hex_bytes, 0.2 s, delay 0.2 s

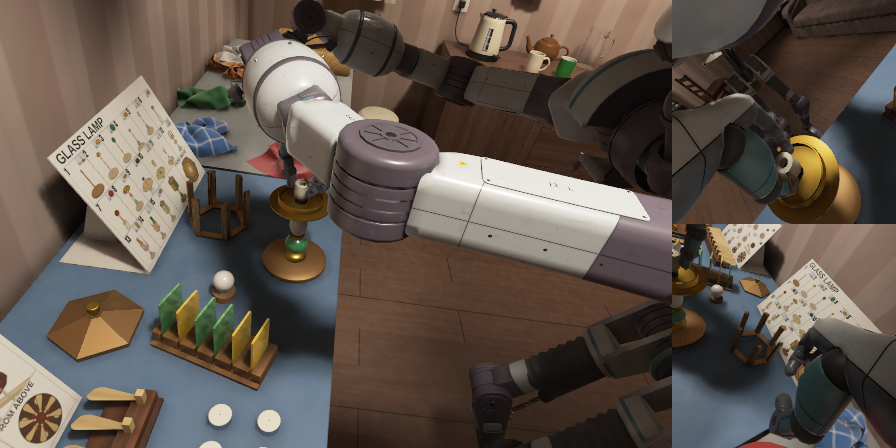R -97 514 1086, 4 100 -4, -75 0 -66, 16, tips 24 33 134, 25 83 136, 9 54 93. L 3 512 779, -1 100 0, -89 -1 45, 27, tips 23 -33 154, 34 -80 155, 9 -80 154. Base. Camera 1481, 8 61 79, 99 -14 0

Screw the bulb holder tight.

800800800800800800DE080080080080080080080080080080A80E7FB7EE7FC272B6D80681D7FE7FF7E48008007F0800800800800
